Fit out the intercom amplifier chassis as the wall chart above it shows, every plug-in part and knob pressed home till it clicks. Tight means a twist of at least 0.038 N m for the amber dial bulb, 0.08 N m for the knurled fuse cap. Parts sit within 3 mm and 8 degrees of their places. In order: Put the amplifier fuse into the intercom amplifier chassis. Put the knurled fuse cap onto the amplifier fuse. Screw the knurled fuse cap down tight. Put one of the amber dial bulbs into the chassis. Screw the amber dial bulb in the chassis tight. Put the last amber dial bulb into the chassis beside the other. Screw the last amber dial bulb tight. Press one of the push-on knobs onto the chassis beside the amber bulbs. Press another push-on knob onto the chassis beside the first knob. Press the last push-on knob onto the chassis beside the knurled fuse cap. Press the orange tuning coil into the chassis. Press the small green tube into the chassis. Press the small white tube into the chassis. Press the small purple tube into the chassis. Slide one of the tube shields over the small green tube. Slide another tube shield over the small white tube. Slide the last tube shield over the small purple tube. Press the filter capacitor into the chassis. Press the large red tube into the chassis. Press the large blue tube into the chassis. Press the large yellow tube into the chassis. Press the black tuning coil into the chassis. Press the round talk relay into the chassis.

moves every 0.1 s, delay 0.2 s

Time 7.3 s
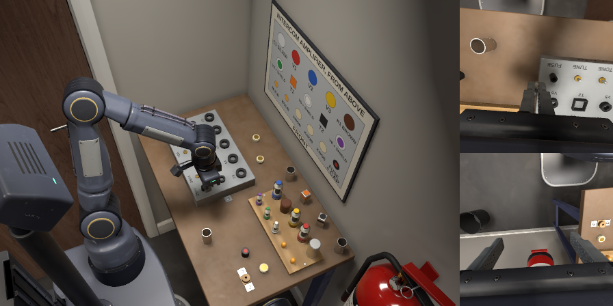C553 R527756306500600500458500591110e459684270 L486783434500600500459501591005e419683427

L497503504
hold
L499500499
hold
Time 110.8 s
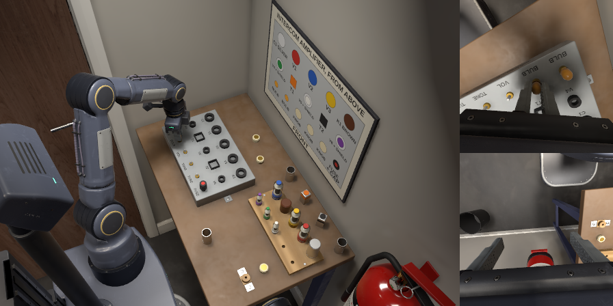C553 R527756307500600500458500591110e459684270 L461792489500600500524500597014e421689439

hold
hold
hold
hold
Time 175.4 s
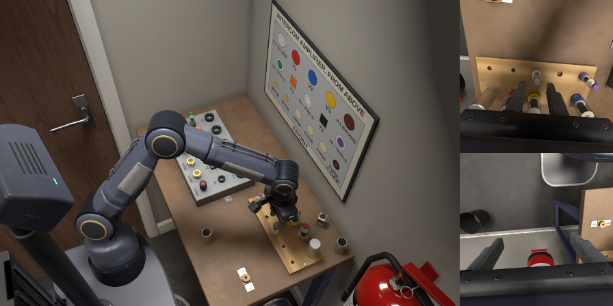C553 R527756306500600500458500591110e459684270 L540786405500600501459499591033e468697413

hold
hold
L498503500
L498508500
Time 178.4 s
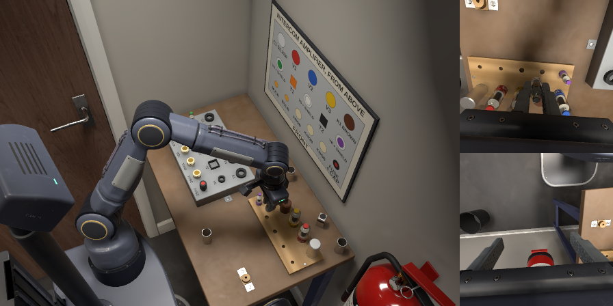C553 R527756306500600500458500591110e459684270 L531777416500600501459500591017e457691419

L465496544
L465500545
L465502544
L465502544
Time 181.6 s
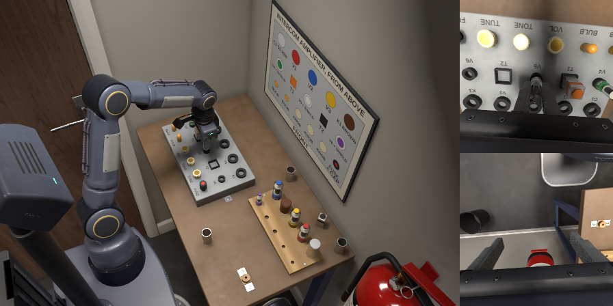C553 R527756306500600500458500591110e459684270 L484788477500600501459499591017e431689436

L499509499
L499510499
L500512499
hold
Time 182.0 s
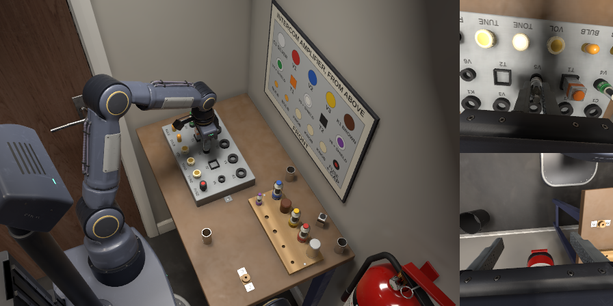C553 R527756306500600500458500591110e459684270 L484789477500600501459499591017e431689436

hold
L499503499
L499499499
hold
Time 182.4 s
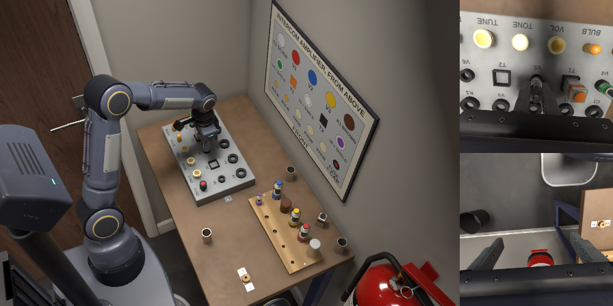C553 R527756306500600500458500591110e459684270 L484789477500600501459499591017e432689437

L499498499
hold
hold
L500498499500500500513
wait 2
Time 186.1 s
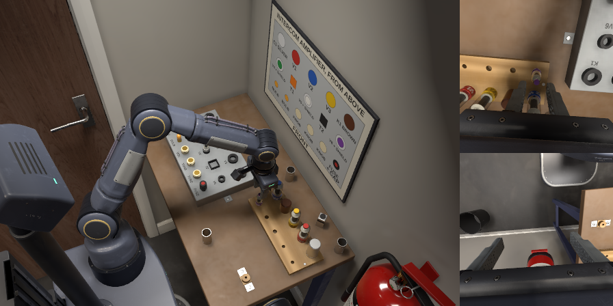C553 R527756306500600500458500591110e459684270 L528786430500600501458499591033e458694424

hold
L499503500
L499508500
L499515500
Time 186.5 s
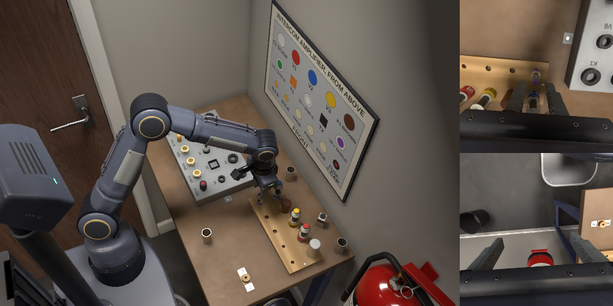C553 R527756306500600500458500591110e459684270 L528787430500600501458499591033e458694424

L499521500
L499522500
L499519500
L499513500
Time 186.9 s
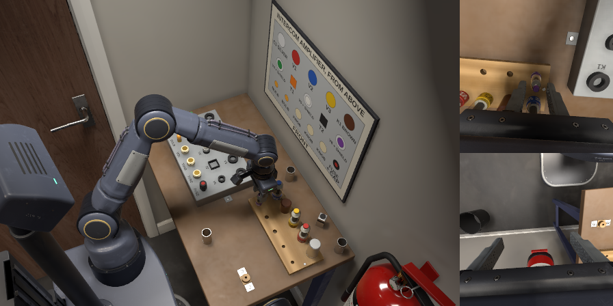C553 R527756306500600500458500591110e459684270 L528795430500600501459499591033e461696425

L499508500
L499504500
hold
hold
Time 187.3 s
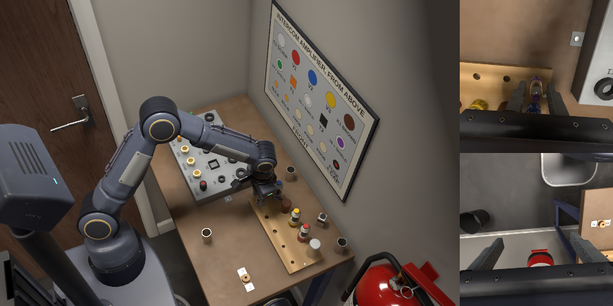C553 R527756306500600500458500591110e459684270 L528799430500600501458499591033e463697425

L499499500500500500467
hold
L499499500
hold
hold
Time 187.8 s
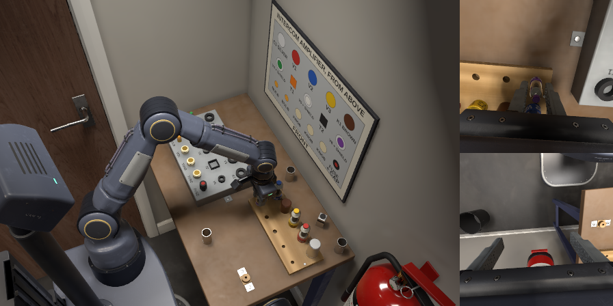C553 R527756306500600500458500591110e459684270 L528799430500600501458499591018e463697425

hold
L499498500
L499494500
L499488500
L496479501
L492472504
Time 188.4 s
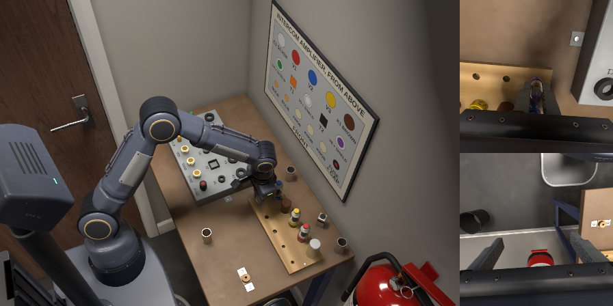C553 R527756306500600500458500591110e459684270 L528798430500600501458499591017e462697425

L484469509
L475473514
L465477520
L459482524
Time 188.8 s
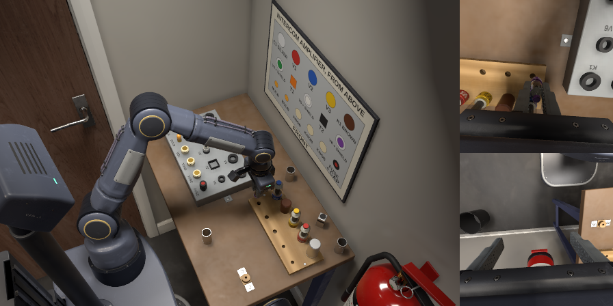C553 R527756306500600500458500591110e459684270 L524787432500600501459499591017e452691426

L458487524
L460492522
L466495519
L473498515
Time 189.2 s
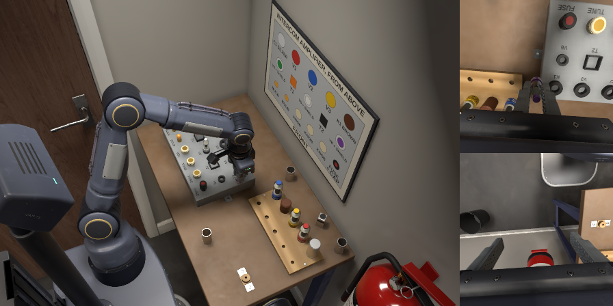C553 R527756306500600500458500591110e459684270 L508780442500600501458500591017e437686428

L483501509
L492504504
L496503501
hold
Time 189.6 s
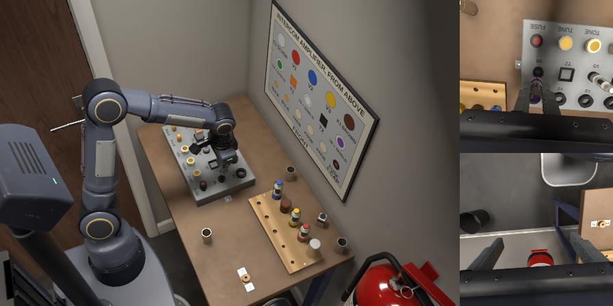C553 R527756306500600500458500591110e459684270 L498780447500600501459499591017e431685428

L499499500
hold
hold
hold
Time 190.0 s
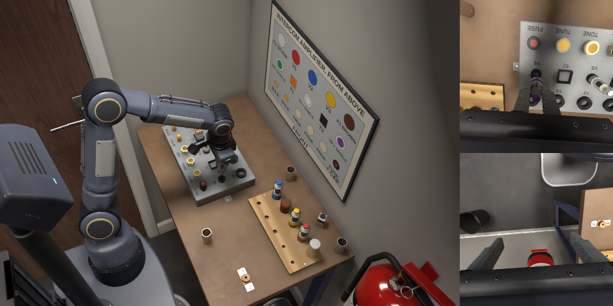C553 R527756306500600500458500591110e459684270 L498781448500600501458499591017e431685428

L500505499
L500511499
L499514500
L499514500
L499510499
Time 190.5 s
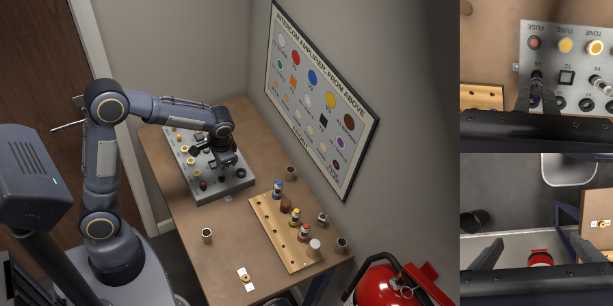C553 R527756306500600500458500591110e459684270 L498784448500600501458499591017e433686429

L499507499
L499505500
L499506500
L499507500
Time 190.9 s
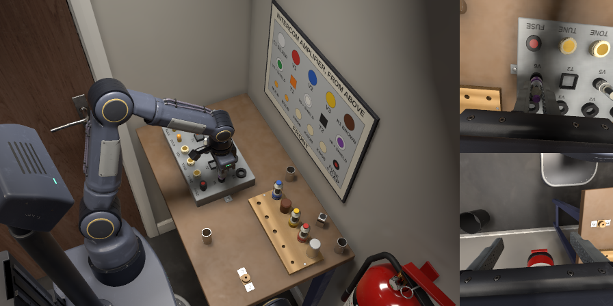C553 R527756306500600500458500591110e459684270 L498788448500600501458499591017e435686430

L499509500
L499510500
L499511500
L499508499
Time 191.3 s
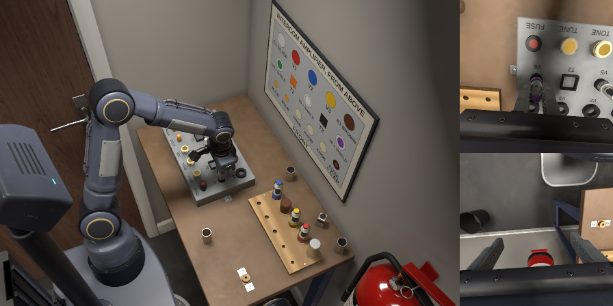C553 R527756306500600500458500591110e459684270 L498789448500600501458499591017e436687430

L499507499
L499503499
L499499499
L499498499
hold
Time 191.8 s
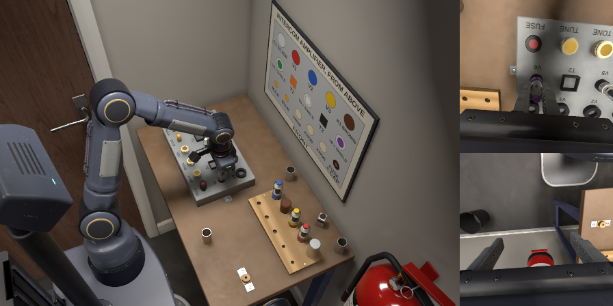C553 R527756306500600500458500591110e459684270 L498789448500600501458499591017e436687430

hold
L499498499499500499513
hold
L499498499500500500500
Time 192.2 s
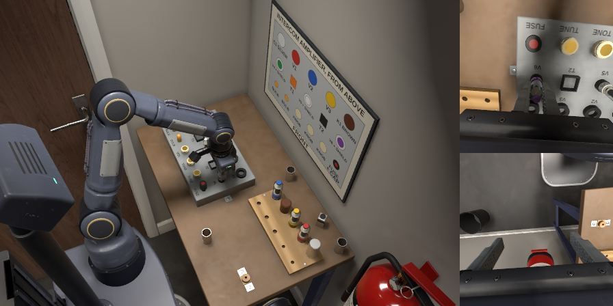C553 R527756306500600500458500591110e459684270 L498789448500600500458500591017e435687430

hold
L499499500
L499494500
L499487500
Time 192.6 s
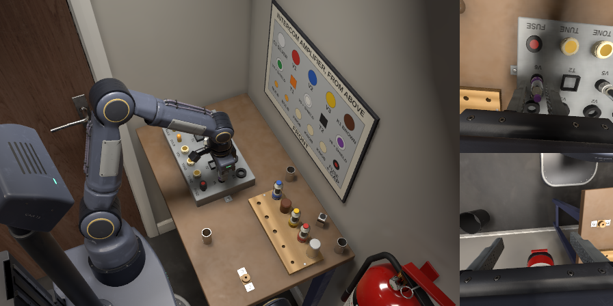C553 R527756306500600500458500591110e459684270 L498789447500600500458500591030e435687430

L500476500
L501470500
L508473501500500499500
L518481503501500498517
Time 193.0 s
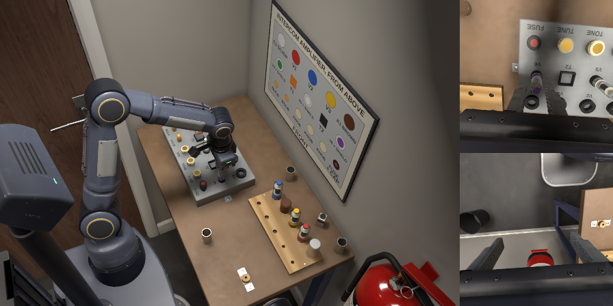C553 R527756306500600500458500591110e459684270 L498780448500600500458500591030e431685428

L533492505501500497500
L545501507501500497500
L552508508502500497500
L555512508502500497500
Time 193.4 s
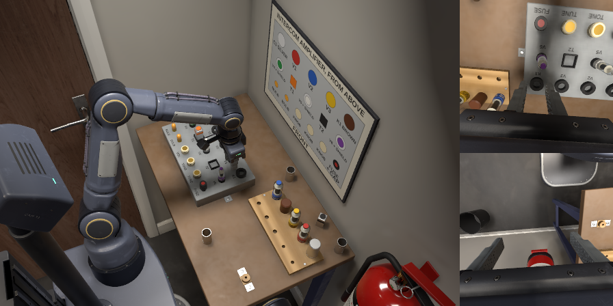C553 R527756306500600500458500591110e459684270 L511776450503600501458500591030e439688429

L555513508502500496500
L554514508501500496500
L554515508501500496500
L552516508502500497500
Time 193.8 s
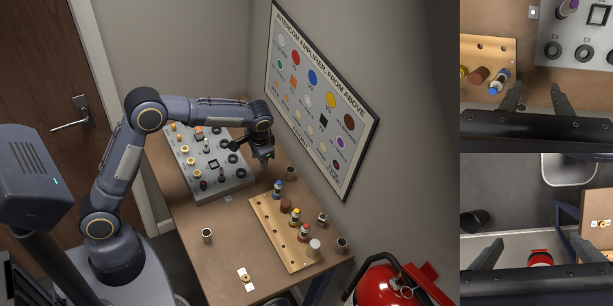C553 R527756306500600500458500591110e459684270 L534781453507600504458500591047e458697431

L543514507502500496500
L532512506502500496500
L520510504
L510509502
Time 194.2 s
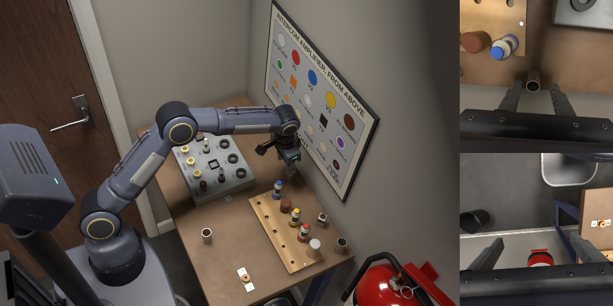C553 R527756306500600500458500591110e459684270 L553788456511599506458500591047e473710431

L503505501
hold
hold
L498502500
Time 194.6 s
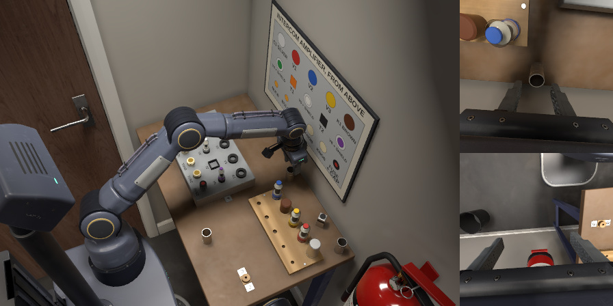C553 R527756306500600500458500591110e458684270 L556790456512599506458500591047e475713431

L498507500
L499514500
L499519500
L499520500
L499518500
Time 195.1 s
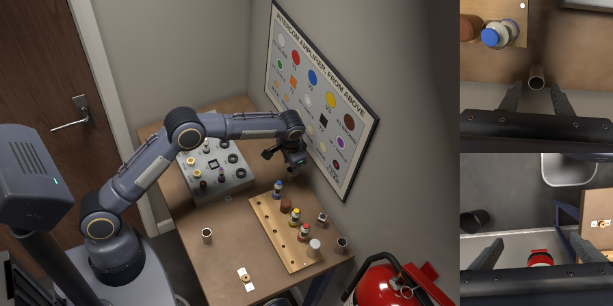C553 R527756306500600500458500591110e459684270 L556794456512599506458500591047e476714431

L499513500
L498507500
L498503500
hold
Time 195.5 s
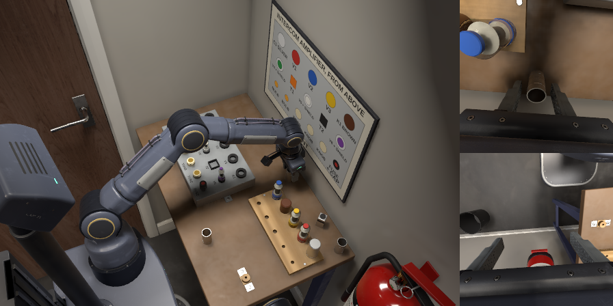C553 R527756306500600500458500591110e459684270 L555801456512599506458500591047e477716432

hold
L500499500500500499460
L500499500500500499460
L499499500500500500460
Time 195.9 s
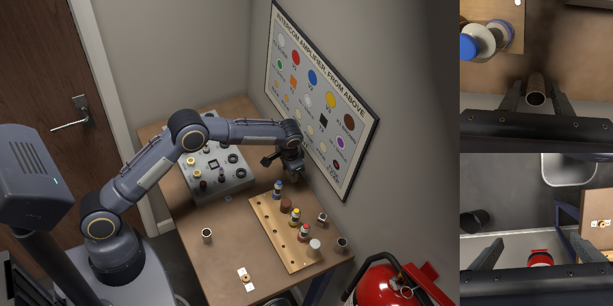C553 R527756306500600500458500591110e459684270 L555802456513599506458500591047e477716432

hold
L499499499500500500460
L499499499500500500472
L499498500
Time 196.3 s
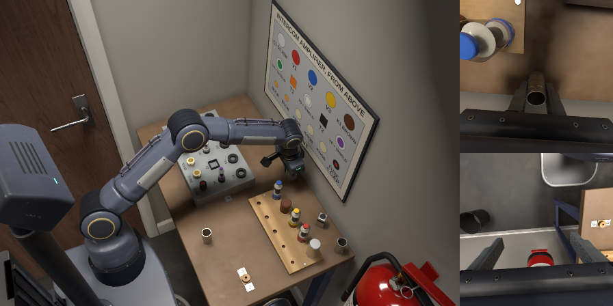C553 R527756306500600500458500591110e459684270 L555802456513599506458500591027e477716432

L499494500
L497487501
L493477503
L487469507
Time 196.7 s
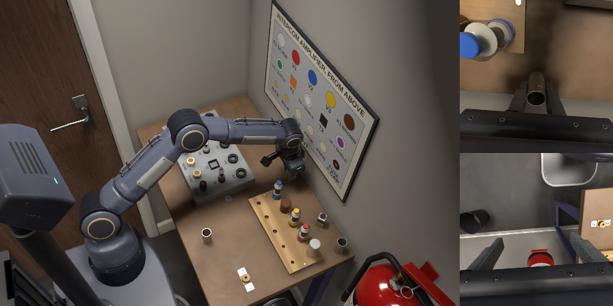C553 R527756306500600500458500591110e459684270 L555800456513599506458500591027e477715432

L477467513
L468468519
L460473524
L457477525
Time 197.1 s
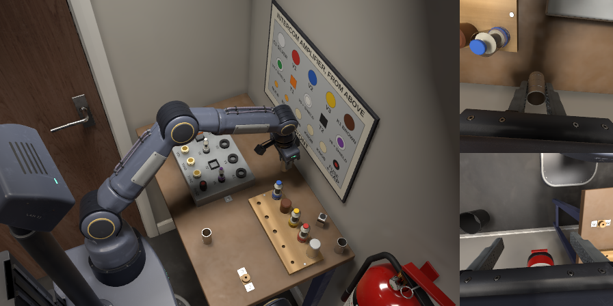C553 R527756306500600500458500591110e459684270 L547787462513599506458500591027e468706434

L454482527
L453484527
L453487527
L453487527
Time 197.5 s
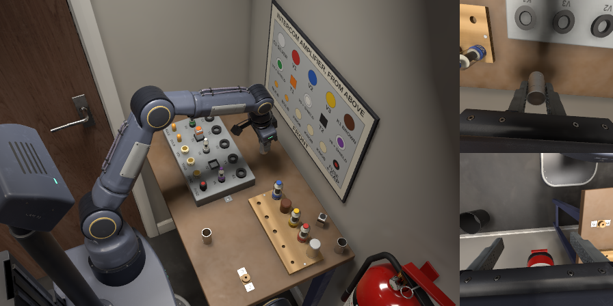C553 R527756306500600500458500591110e459684270 L528779473513599506458500591027e453698437

L452488528
L452488528
L452488528
L452487528
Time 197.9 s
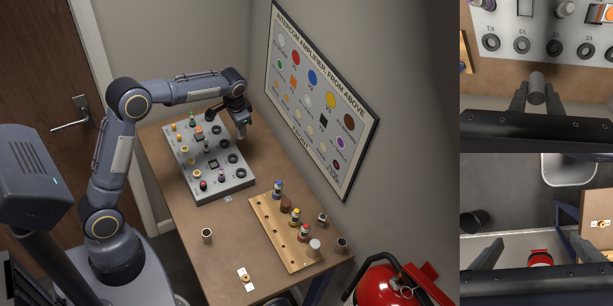C553 R527756306500600500458500591110e459684270 L509774484513599506458500591027e439693439

L452488527
L454488527
L455489527
L457490525
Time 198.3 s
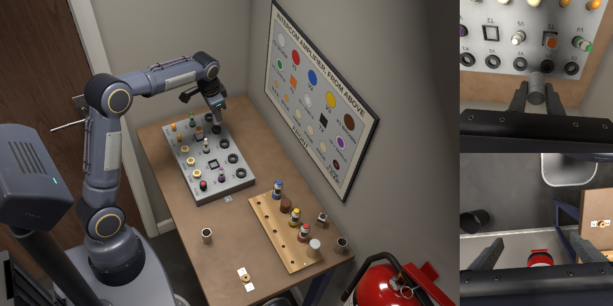C553 R527756306500600500458500591110e459684270 L489769496513599506458500591027e429690439

L461493522
L470496516
L481499510
L490502505
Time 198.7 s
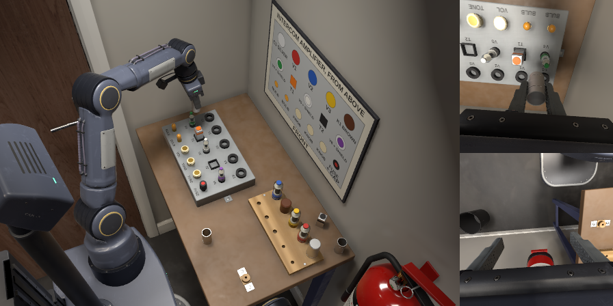C553 R527756307500600500458500591110e459684270 L474767506513599506458500591027e423690439

hold
L498501500
hold
hold
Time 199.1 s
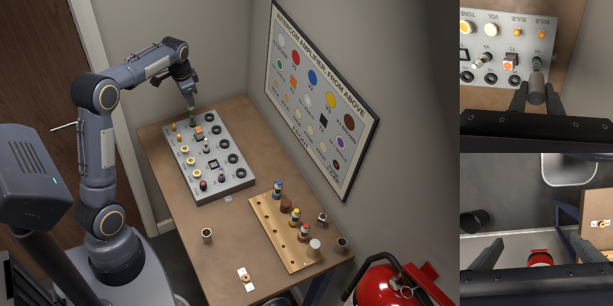C553 R527756307500600500458500591110e459684270 L471767507513599506458500591027e423690440

hold
hold
L500499498
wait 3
L499504499
L499510499
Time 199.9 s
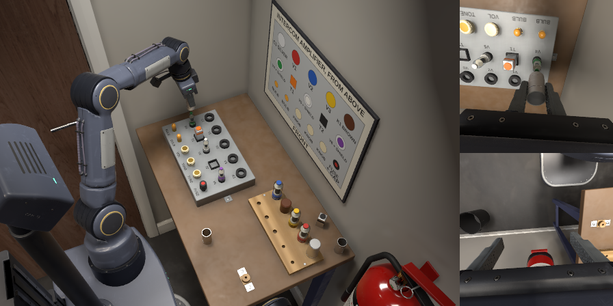C553 R527756307500600500458500591110e459684270 L472767507513599506458500591027e423690440

L499517499
L499520499
L499521499
L499522499
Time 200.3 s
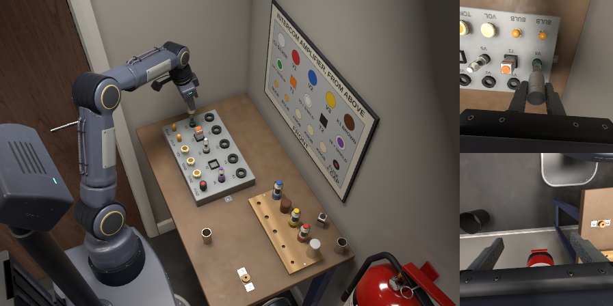C553 R527756307500600500458500591110e459684270 L472774507513599506458500591027e424691441

L499522500
L499521500
L499517499
L499514498
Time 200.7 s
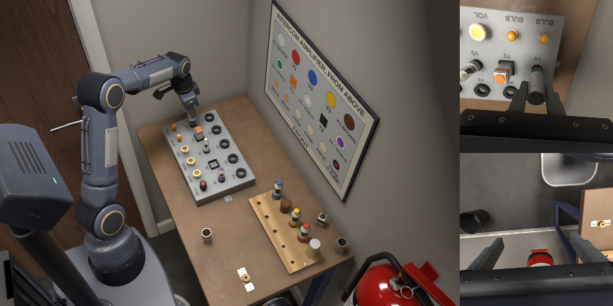C553 R527756307500600500458500591110e459684270 L472783507513599506458500591027e426693443

L499507499
hold
hold
hold
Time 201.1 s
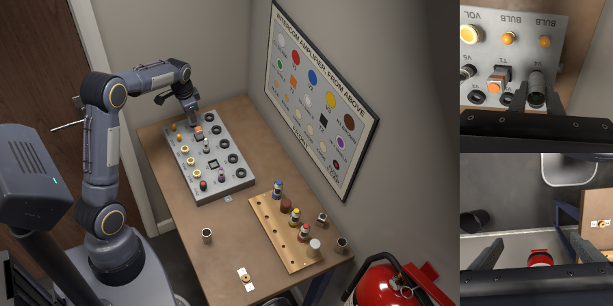C553 R527756307500600500458500591110e459684270 L471787507513599506458500591027e426693445

L500501499
L500504500
L500505500
L500503500
L500502500
L499501500
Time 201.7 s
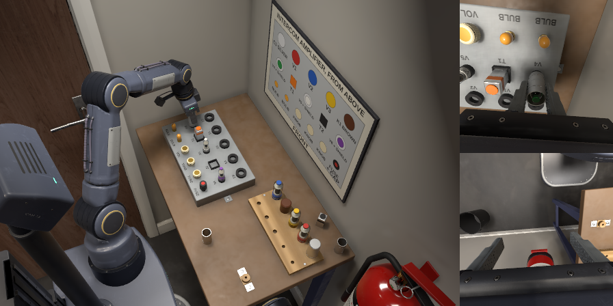C553 R527756307500600500458500591110e459684270 L472789507513599506458500591027e427694445

L498501500
L497500499
L497500498
L498501497
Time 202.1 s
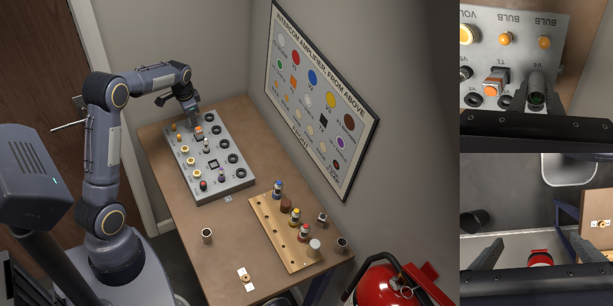C553 R527756307500600500458500591110e459684270 L471790507513599506458500591027e427694446

L500501497
L501502497
L502501499
L502500500
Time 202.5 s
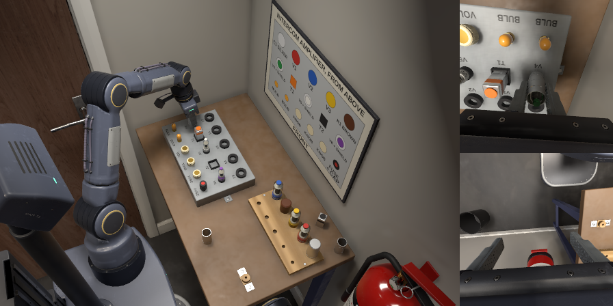C553 R527756307500600500458500591110e459684270 L472791507513599507458499591027e427694445

L501500501
L499501501
L498501501
L498501500
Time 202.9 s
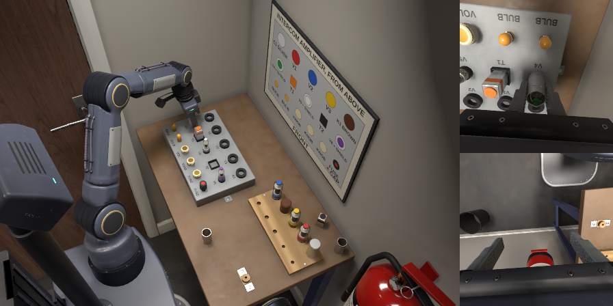C553 R527756306500600500458500591110e459684270 L472791507513599506458500591027e428695446

L499501499
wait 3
L499499499500500500513
hold
hold
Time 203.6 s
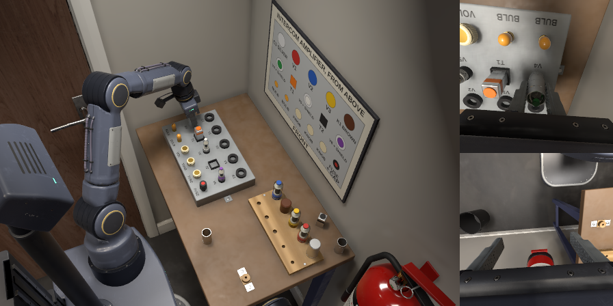C553 R527756307500600500458500591110e459684270 L472791507513599506458500591027e427694446

hold
hold
hold
L499497500
L499492499
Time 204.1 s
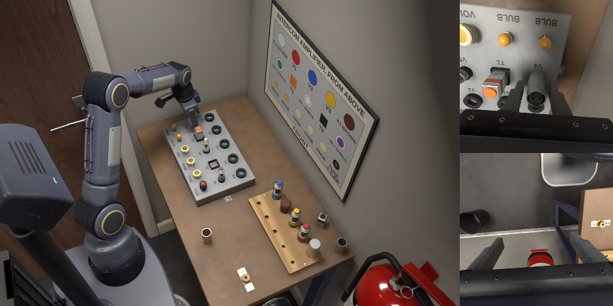C553 R527756307500600500458500591110e459684270 L472791507513599506458500591040e427694446

L499483499
L499473499
L500469496
L501472492
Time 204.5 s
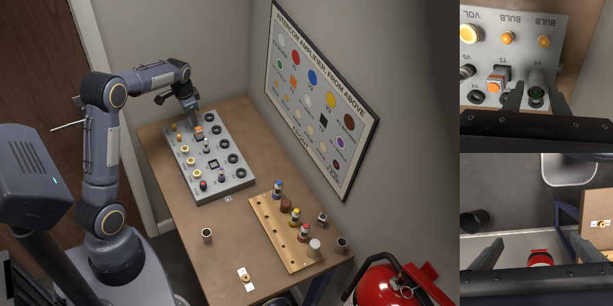C553 R527756307500600500458500591110e459684270 L471784507513599506458500591040e426693444

L502480481499500501507
L504489467499500502500
L506495456499500502500
L507499448
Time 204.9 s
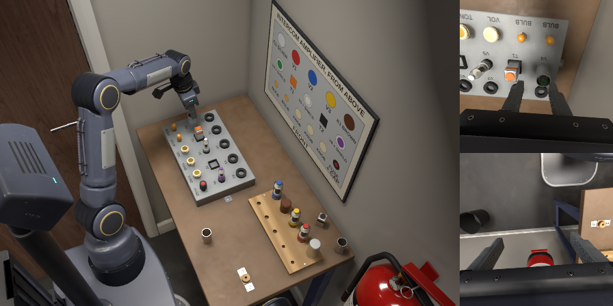C553 R527756307500600500458500591110e459684270 L473776500512599505458500591047e422689438

L507503445499500502500
L507505446
L508506445499501502500
L507506446
